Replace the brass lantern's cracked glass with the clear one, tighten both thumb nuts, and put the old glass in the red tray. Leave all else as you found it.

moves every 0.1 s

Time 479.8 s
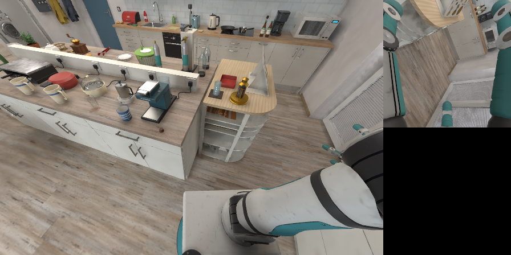C550 R649599318506529595599487498158t500410647i585472647m553573647r447573647l415472647e558529265

hold
R500497500
R500491500e500491500
R499483501e500482500
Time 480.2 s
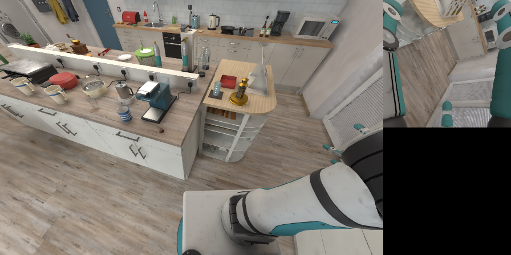C550 R649599318506529595599487498158t500410647i585472647m553573647r447573647l415472647e558530265

R499477501e499478500
R500473500e497479500
R500476500e498480500
R499480500e500480500
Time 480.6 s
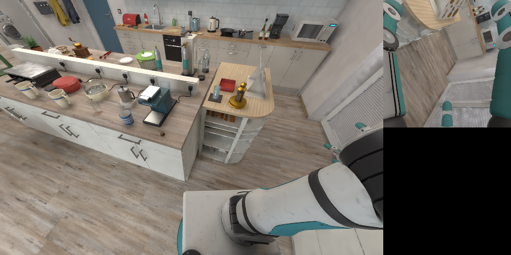C550 R649597318506529595599487498158t500410647i585472647m553573647r447573647l415472647e557529265

R499481501e501480500
R500480501e500480500
R500481500e501480500
R500486500e504480500
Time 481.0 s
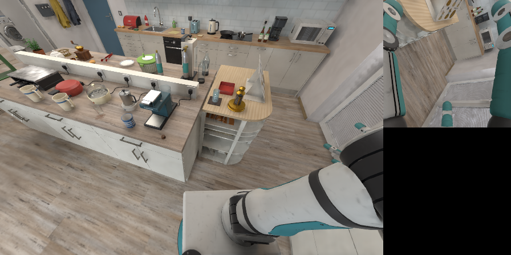C550 R649598318506529595599487498158t500410647i585472647m553573647r447573647l415472647e557530265

Re503488500
R500499501
hold
hold
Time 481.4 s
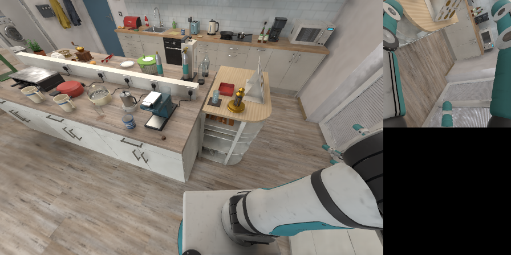C550 R649599318506529595599487498158t500410647i585472647m553573647r447573647l415472647e558529265

R499498500
hold
B504497500
B510492500
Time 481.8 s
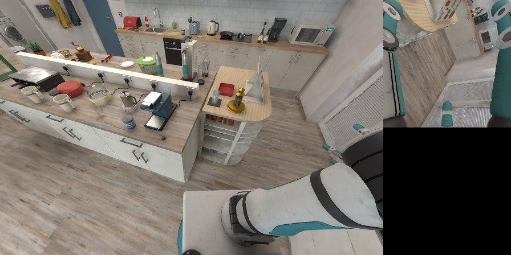C549 R649598318506529596599487498158t500410647i585472647m553573647r447573647l415472647e558528266

B517486500
B524480500
B531474500
B536469500
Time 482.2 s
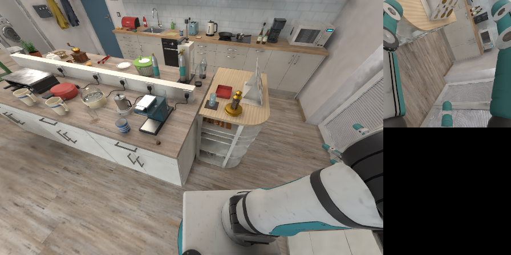C549 R649599319506529596599487498158t500410647i585472647m553573647r447573647l415472647e557528264

B541466499
B545463499
B549460500
B551458500
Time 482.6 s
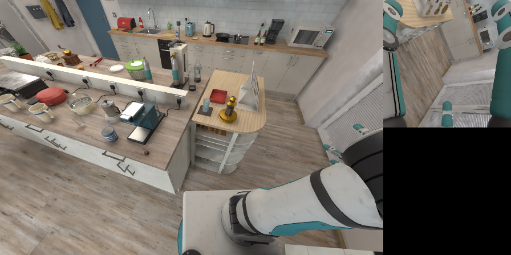C550 R649599318506529596599487498158t500410647i585472647m553573647r447573647l415472647e556528263

B552456500
B553456500
B552457500
B550458499
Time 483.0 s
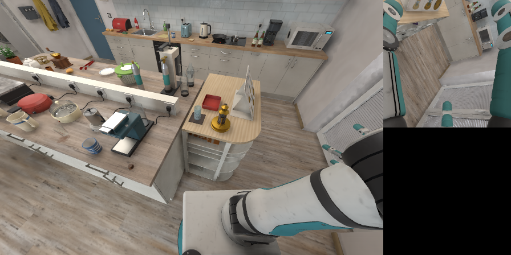C550 R649599318506529595599487498158t500410647i585472647m553573647r447573647l415472647e556529262

B548460499
B545463500
B540467500
B534472500
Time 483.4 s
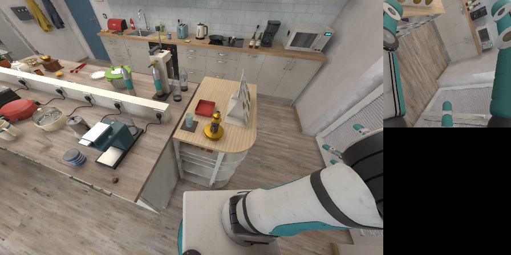C550 R649599318506529595599487498158t500410647i585472647m553573647r447573647l415472647e556529263

B529476500
B523481500
B516487500
B508493500
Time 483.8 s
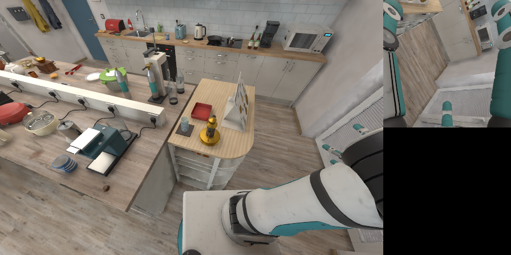C550 R649599318506529595599487498158t500410647i585472647m553573647r447573647l415472647e557529264

hold
hold
hold
hold
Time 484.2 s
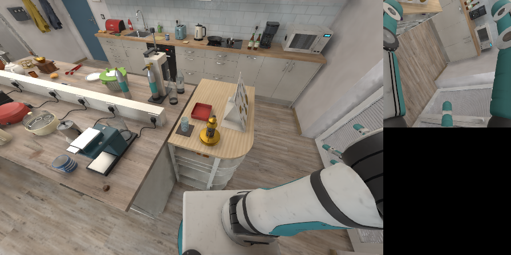C550 R649599318506529595599487498158t500410647i585472647m553573647r447573647l415472647e558529265

hold
Ri501500499l499500499
Ri508498496l492498496
Ri516495491l484495491
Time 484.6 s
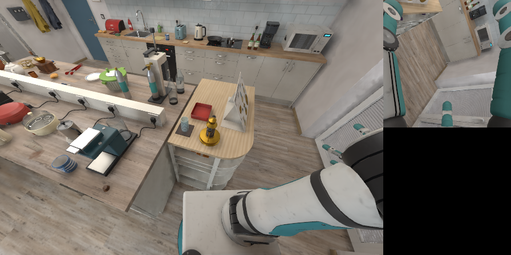C550 R649599318506529595599487498158t500410647i589471645m553573647r447573647l411471645e558529265

Ri520493489l480493489
Ri518494488l482494488
Ri514495489l486495489
Ri506498494l494498494
Ri504499497l496499497
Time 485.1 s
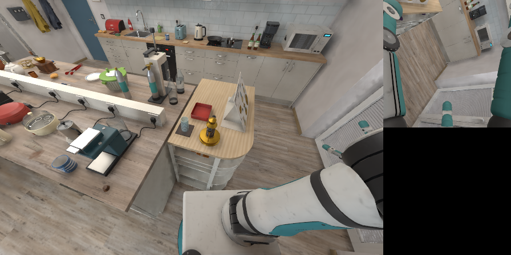C550 R649599318506529595599487498158t500410647i608465634m553573647r447573647l392465634e558529265

hold
R497500505498500500500t500503500i505499496m498498500r502498500l495499496
R491502515495501500500t500507500i503499497m496495500r504495500l497499497
R484504526491502499500t500509500m494492500r506492500
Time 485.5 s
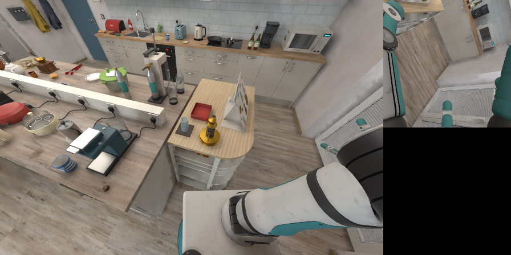C550 R647599321506532594599487498158t500413647i612464630m551570647r449570647l388464630e555528266

R477506536488503499500t500510500m494491500r506491500
R473507542486503499500t500509500m494491500r506491500
R472507544484504499500t500507500m494491500r506491500
R470508543483504499500t500505500m494491500r506491500
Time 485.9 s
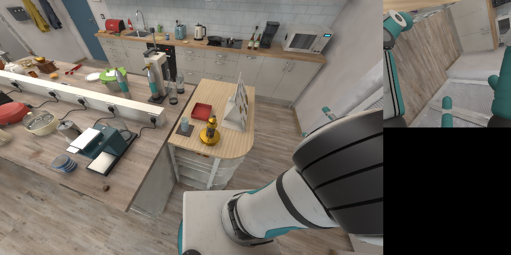C550 R637603338511551585599485496132t500425647i611464631m543560647r457560647l389464631e540527265

R468509542483503499500t500505500m494491500r506491500
R468509539484503500500t500506500m493491500r507491500
R468507536485504500500t500507500m493491500r507491500
R468507533485503499500t500508500m493491500r507491500
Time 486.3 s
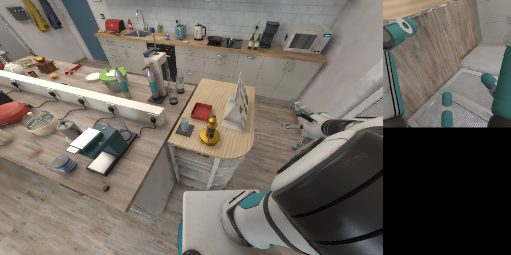C550 R623608355516570569598483495111t500432647i611464631m536549647r464549647l389464631e533528259

R468507530485503499500t500509500m493491500r507491500
R468508527486503499500t500509500m493491500r507491500
R466507525486503500500t500509500m493490500r507490500
R463508524485503500500t500508500m493490500r507490500
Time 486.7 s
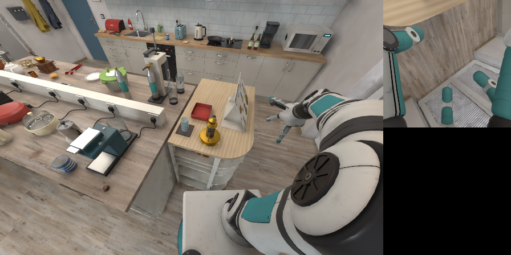C550 R608612367520583551598480495086t500442647i611464631m528539647r472539647l389464631e538528257

R461509523486503500500t500509500m493490500r507490500
R458509521489501502500t500510500m493490500r507490500
R455510519491500505500t500511500m493490500r507490500
R452511515491499506500t500511500m493490500r507490500
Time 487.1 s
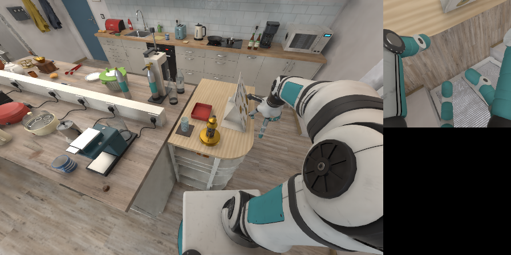C550 R589616376519592535598481496060t500454647i611464631m520528647r480528647l389464631e543527264

R451510512491499505500t500511499m493490499r507490499
R450510510492499505500t500511499m493490499r508490499
R450510507492499506500t500512499m492490499r508490499
R450509503492499506500t500512500m493490500r507490500
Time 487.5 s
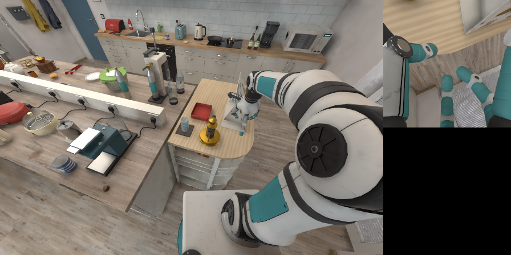C550 R567621380512597522599487500033t500468646i611464631m512517647r488516647l389464631e545527271

R450509500492499505500t500511500m495494500r503496500
R449509498492499505500t500511501m497496500r503495500
R450509497492499505500t500511500m498497499
R453508496493499505500t500511500r502497500
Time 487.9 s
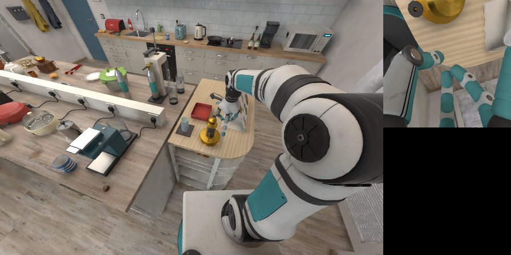C550 R544625380506599510600494502014t500481647i611464631m507510647r492510647l389464631e544528278

R459507496494499505500t500502498m497496498r503497498
R469505496495499504500t500501500m499500500r501499500
R480504497496500502500t500502500m499500500
R491501498t500503499m499499499r502498498
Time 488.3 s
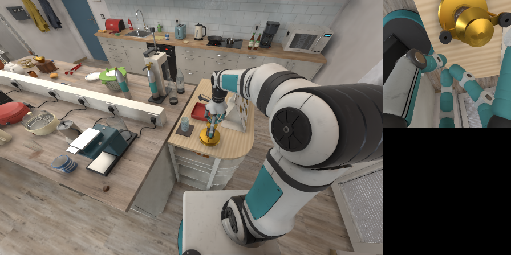C550 R529628378502600503600498503009t500486646i611464631m507509646r493509647l389464631e542529282

Rt500501500m499500500r501500499
Rt500502500
Rt500502499m498499499r503498499
Rt500507496i499500501m495495496r505494496l501500501
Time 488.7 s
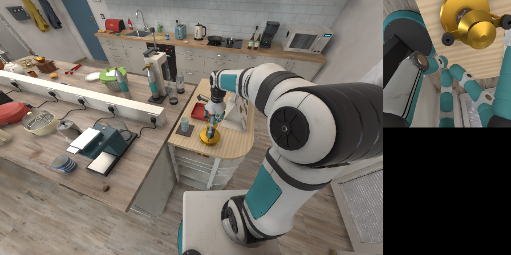C550 R529628378502600502600498503006t500489646i611464631m507508647r493508646l389464631e542529283

Rt500501500i502499498m499500500r501500500l498499498
R502499498t500501500i502499498m498499499r502499499l498499498
Rt500503499i499500500m496497498r504498498l501500500
Rt500498502i502500498m499502501r501502501l498500498
